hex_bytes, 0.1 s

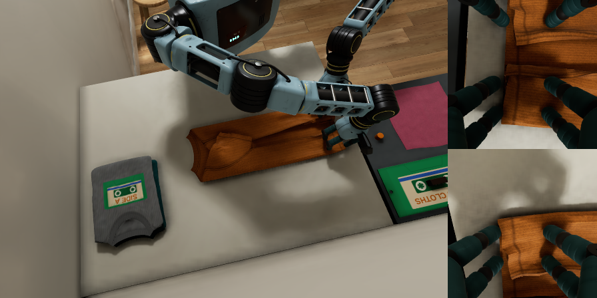R 331 734 301, -7 100 -2, -97 -7 -21, 42, tips 18 -29 131, 19 29 131, -19 29 131, -19 -29 131. L 313 729 412, 3 90 -44, -97 -7 -21, 42, tips 18 29 131, 19 -29 131, -19 -29 131, -19 29 131. Base. Camera 754, -4 93 35, 100 4 0

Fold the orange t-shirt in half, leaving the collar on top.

7FE7FF8088008008009F48008008008008008008008008008008008007F97FD8088008008009E5800800800800800800800800800800800800800800800
